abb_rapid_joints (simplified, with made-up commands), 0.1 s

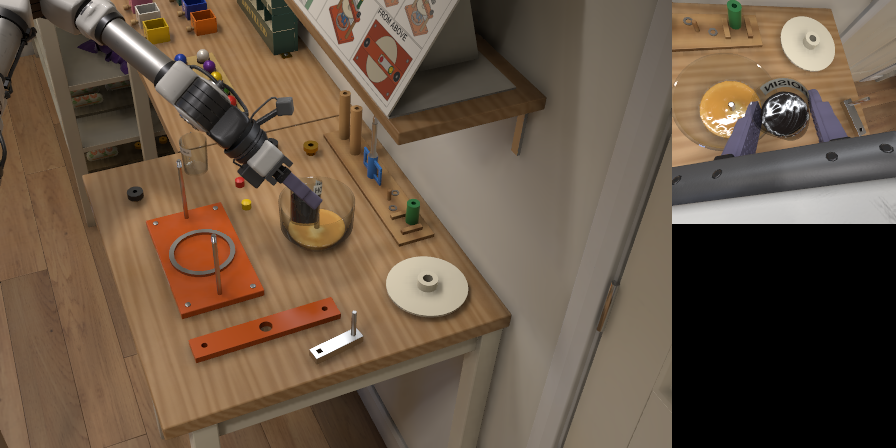R joints -68 108 98 131 117 36 93, 736 -62 140, 60 -38 -70, -7 -90 43, 50. Torso joints 665. Base. Camera 347 -1037 1028, 30 68 -67, 92 -40 2
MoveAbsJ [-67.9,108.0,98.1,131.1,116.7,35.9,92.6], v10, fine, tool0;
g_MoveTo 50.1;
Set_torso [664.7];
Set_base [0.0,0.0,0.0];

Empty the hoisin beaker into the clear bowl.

MoveAbsJ [-67.8,106.9,97.2,129.6,109.9,35.8,89.8], v60, fine, tool0;
g_MoveTo 40.4;
Set_base [-0.1,-0.1,0.0];
